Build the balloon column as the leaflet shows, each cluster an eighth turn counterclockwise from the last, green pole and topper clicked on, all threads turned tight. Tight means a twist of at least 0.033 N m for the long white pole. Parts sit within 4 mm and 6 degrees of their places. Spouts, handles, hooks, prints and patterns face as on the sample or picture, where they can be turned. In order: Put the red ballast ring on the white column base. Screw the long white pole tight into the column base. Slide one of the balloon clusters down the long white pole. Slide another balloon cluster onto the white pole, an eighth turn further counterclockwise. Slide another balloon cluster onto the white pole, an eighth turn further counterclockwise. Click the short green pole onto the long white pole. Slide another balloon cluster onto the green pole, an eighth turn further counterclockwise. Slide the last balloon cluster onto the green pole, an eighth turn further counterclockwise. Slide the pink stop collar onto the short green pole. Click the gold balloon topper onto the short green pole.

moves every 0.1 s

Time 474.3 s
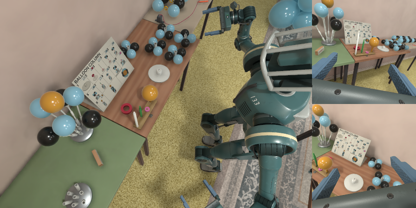C563 R565677463404529505493461592110e641730480 L540721264449511585586505551110e629747251

hold
B504499497
B513497491
B526494482
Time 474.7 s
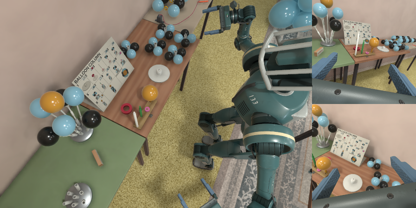C563 R565676464404529506494461592110e640730481 L538721266450511586587505550110e626747252

B539491473
B550488466
B558486461
B562485457
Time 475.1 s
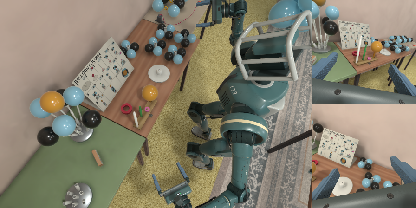C563 R555677481406529516504461592110e634730488 L507721287459511591591505540110e598747262

B563485456
B562485457
B557486461
B550488465
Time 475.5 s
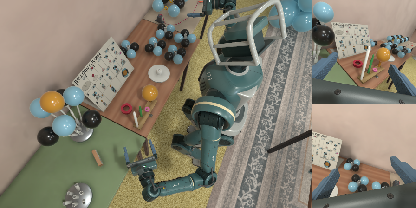C563 R547677502408529527515461591110e626730499 L476722315471511595596504529110e563747279

B539490472
B527493481
B514497490
hold
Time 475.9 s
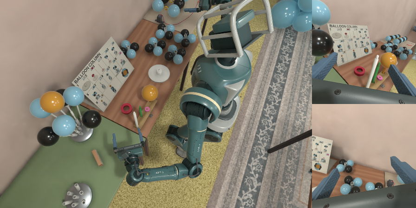C563 R545677510410529532519462590110e623730505 L465721327476511596597504524110e546747289

hold
hold
hold
hold
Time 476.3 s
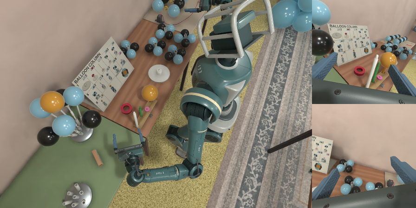C563 R546677510410529532519461590110e623730505 L465721326475511596597505524110e547747289

hold
R500501500 L500501500
R500506500e500506500 L500506500e500506500
R500514500e500514500 L500514500e500514500
R500521500e500521499 L500521500e500521500
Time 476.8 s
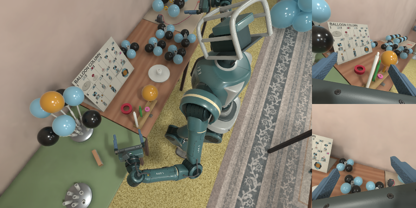C563 R545681510410529532519461590110e623733505 L465726326475511596597505524110e547750289

R500523500e500523499 L500523500e500522500
R500521500e500521501 L500521500e500522500
R500514500e500514502 L500514500e499516499
hold
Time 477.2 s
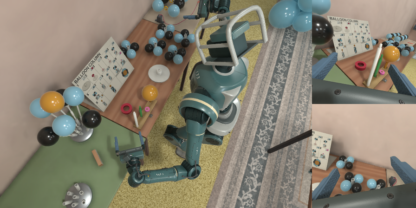C563 R545688510410529532519461590110e623741505 L465733327475511596597504524110e546758289

hold
hold
hold
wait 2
L499499504500501499500
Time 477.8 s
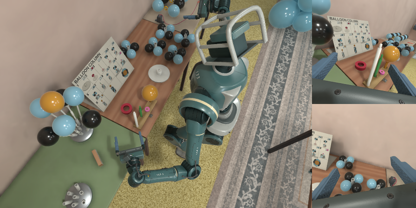C563 R545688510410529532519461590110e623741505 L465733327475511596597505524110e546758289

L498497511500504498500
L497493520499508497500e482497498
L496491528498511496500e474495498
L496489535497513494500e468492497
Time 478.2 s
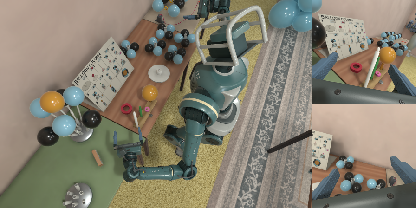C563 R545688510410529532519461590110e623741505 L464731332483512598599501517110e540757288

L499487539494515492500e463487495
L502486540491516491500e459483495
L505487539488516490500e458477495
L507490537485515489500e459472494
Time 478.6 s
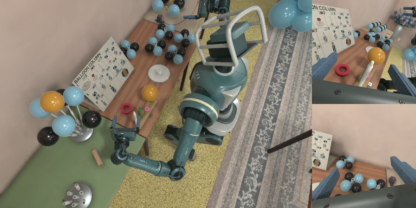C563 R545688510410529532519461590110e623741505 L465725350510526596599488493110e523750286

L509492531482513488500e462467493
L510495524479510488500e466464493
L509498516477506489500e471461493
L508501508476502490500e477459492
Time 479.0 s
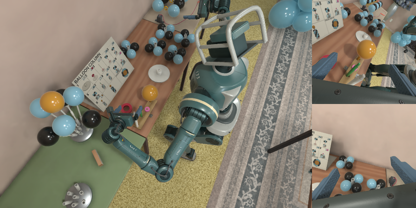C563 R545688510410529532519461590110e623741505 L469723361530549582594468485110e509735284

L507502501477499490500
L505503495478497491500
L504503490479495492500e494466492
L502503488481493494500e498469492
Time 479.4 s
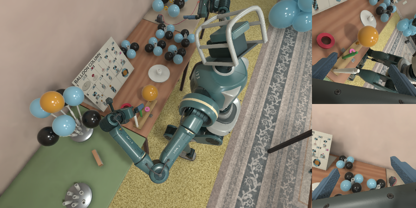C563 R545688510410529532519461590110e623741505 L471724359535569564588453502110e503719280

L502503487485493495500e501474493
L501502489488494496500e501479495
L501501491492495497500
L500500495495497498500
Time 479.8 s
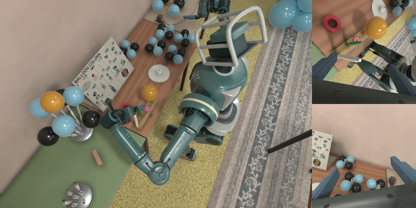C563 R545688510410529532519461590110e623741505 L472725355534577554584450519110e504710278

hold
hold
hold
hold
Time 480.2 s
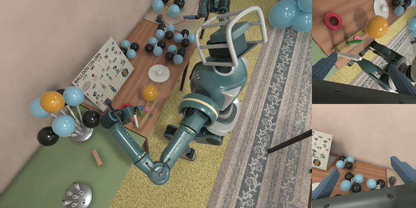C563 R545688510410529532519461590110e623741505 L472725354534578552584450521110e504711278

R490507498500499499484 L500500500499497500460
R479515496500498497500 L500501500497494499460
R467524494500496496500 L500500501495490499460
R458530491500495495500 L499500501494488499460
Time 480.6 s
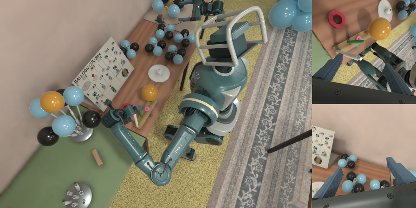C563 R537694509410532529515461591094e624741505 L472725354530580552581450530088e505708277

R453533488499494494500 L499500501494486499460
R454532486499494493500 L499501501494486498460
R459529485500494494500e498465516 L500500501494487498500
R464527484500494494500e496463517 L500500502495489499500
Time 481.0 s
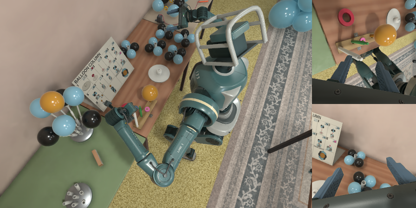C563 R517708503411542521503460592094e624731511 L471725355521584549571452551048e507703275

R466526483499494494500e476485512 L500500501495489499500
R463527479499494493500e454512506 L499500501494488499500
R459528472499492493500 L499500501494487499500
R459529467500492492500 L499501501494486498500
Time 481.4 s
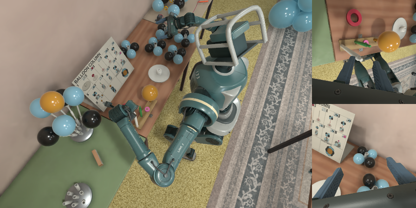C563 R501720494415551512490463592094e608731514 L471725355514588545560456567039e508702275

R462529464500492491500 L500500500493486498500
R464527460500491490500 L500500501493486498500
R466527458500491490500 L500500501493486499500
R468525456500491491500 L500500501493486499500
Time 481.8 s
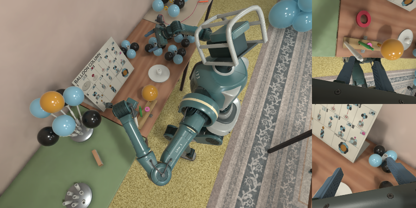C563 R487730480421561503476465590094e585738509 L471725356508591540545461580039e505706277

R471524454499491491500 L500500501494486498500
R474522452499491490500 L500500500494486498500
R476521450499491490500 L500500500493486498500
R477520448499491490500 L500500500493486499500
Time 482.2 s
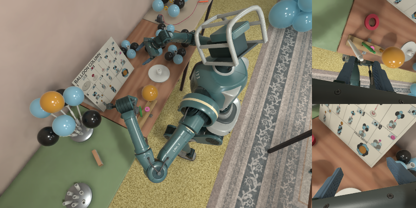C563 R474741457432573491458472586094e565741500 L471725356502595531524470592039e501710280

R479520448499491490500 L500500501493486498500
R480519448500491490500 L501500500493486498500
R480519448500491490500 L501500500493486498500e491499507
R481518447499492491500 L501500500494486499500e493493506
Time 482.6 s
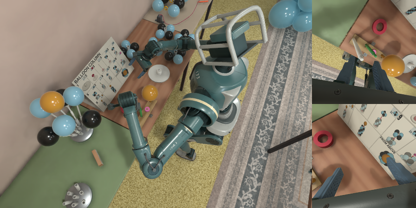C563 R466749438444581483445479581094e549739487 L471725356500597523507477597039e496711284

R482519447499492491500 L501500500494486499500e493493506
R483519448499492491500 L501500500493486498500e492495506
R484520448500492491500 L500500500493486498500e492494506
R485520447500492492500 L501500500493486498500
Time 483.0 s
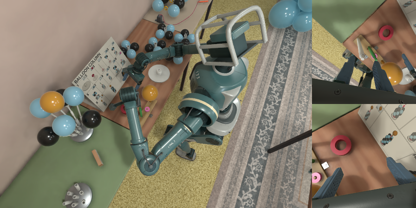C563 R458758413460588476432489573094e537737470 L472725356498599512483488598039e493709287

R487520447499492492500 L501500500494486499500e492495508
R488520447499493493500 L501500500494486499500e494492505
R491519451499494494500 L501499500494487498500e494491505
R494514461499495495500 L501499500495490498500e495493504
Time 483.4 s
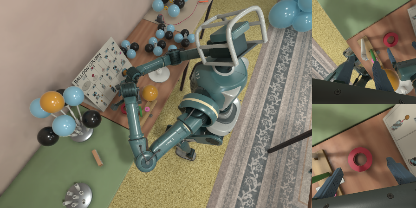C563 R453766391472592471425498566094e529732450 L472725356499600503464497593039e490706290

R496511475499497497500 L501500500497493499500
R498505488500499499500 Le500495500
hold
L500500500500500500500
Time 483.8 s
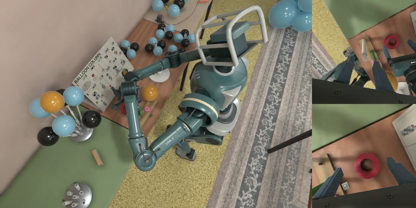C563 R453768387475592471423500564094e528730443 L472725356499600501460499592039e489704290

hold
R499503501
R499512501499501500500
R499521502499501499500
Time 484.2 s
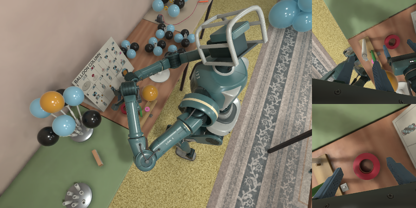C563 R452772387474592470424500565094e528730443 L472725356499600501460499592039e489704290

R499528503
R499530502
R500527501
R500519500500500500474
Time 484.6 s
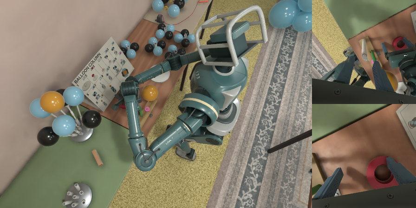C563 R452781388474592470424500565094e530734442 L472725356499600501460499592039e489704290

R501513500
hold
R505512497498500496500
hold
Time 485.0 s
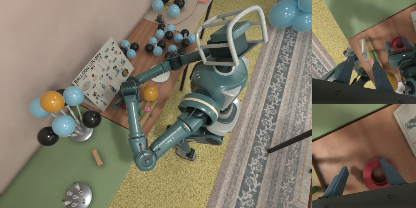C563 R451782389471591472424496565069e530734443 L473725356499600501460499592039e489704290

hold
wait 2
R505504497
R505496497497500495525
R502488501498501496500
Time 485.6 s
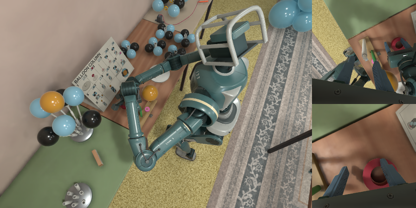C563 R452781388473592471424498565072e530734443 L472725355499600501460499592039e489704290

R498480507498502498500
R495485515498504500500
R493495521498505501500
R493500521498505501500
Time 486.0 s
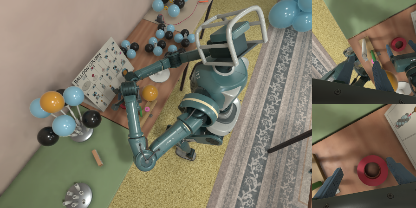C563 R450776393472591470428500569094e530733447 L472725356499600501460499592039e489704290

R494500517498504500500 L500500500
R497501510
R499501503500501500500
hold
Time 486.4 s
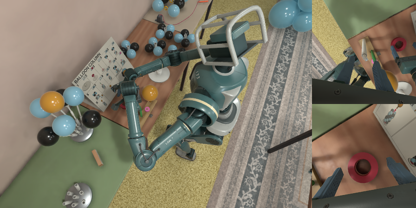C563 R449776398471591469430502572094e530734450 L472725356499600501460499592039e489704290

hold
hold
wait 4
R502508498
R504516497
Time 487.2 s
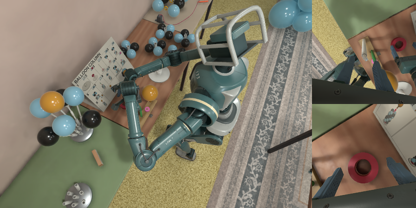C563 R449777398470591470430501572094e530734450 L472725356499600501460499592039e489704290

R503520497
R501518499500500500474
R500512500
R500505500
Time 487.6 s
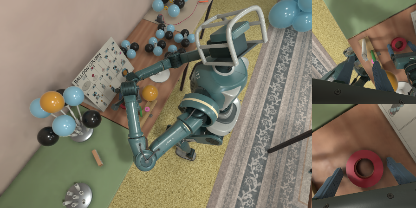C563 R450784397471591470430501572094e532737449 L472725356499600501460499592039e489704290

R500501500
hold
hold
hold
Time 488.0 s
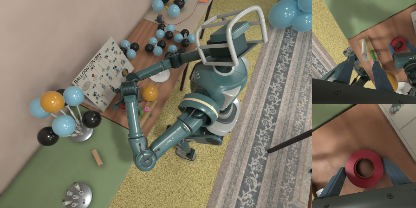C563 R450785397470591470430501572075e532737449 L472725356499600501460499592039e489704290

hold
hold
R501490501
R502479504
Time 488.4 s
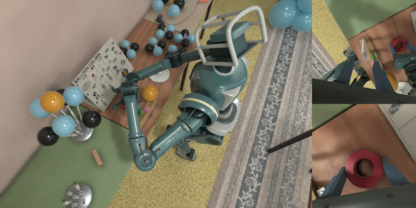C563 R450783397471591470430501572074e532737449 L472725356500600501460499592039e489704290

R506464511499502501500
R512457520499504501500e503499527
R518458528500505500500
R522465534500506500500
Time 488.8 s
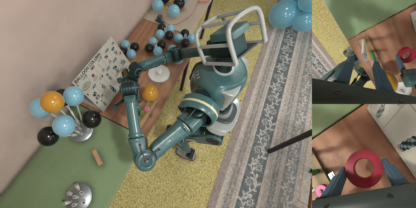C563 R456767406468591472435501576074e533736459 L472725356500600501460499592039e489704290

R526473539500507500500
R529478541500507499500
R531484542500506499500
R532489543499506500500e527511536
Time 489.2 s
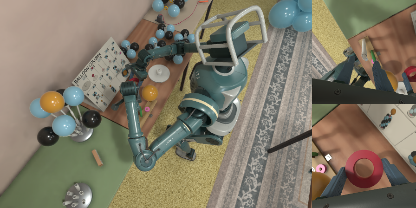C563 R468758423466591475442501581074e540738476 L472725356500600501460499592039e489704290

R534495543499507500500
R536498542500507499500
R537503540500507499500
R538507539500506500500
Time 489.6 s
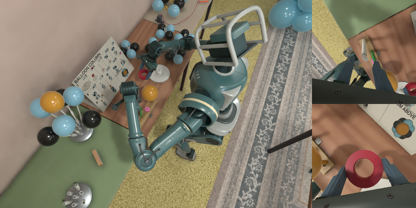C563 R483759440464591478450501587074e554742490 L472725356500600501460499592039e489704290

R538511537500506500500
R539513535500507499500
R539516533500507499500e550509521
R537517531500506500500
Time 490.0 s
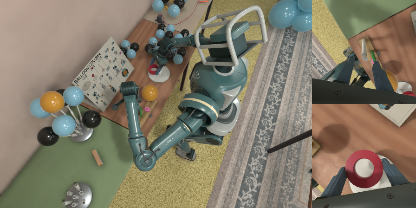C563 R499765454462591482459500591074e574746500 L472725356500600501460499592039e489704290

R530515524500505500500
R521510516
R510504508
R503501503500501500500
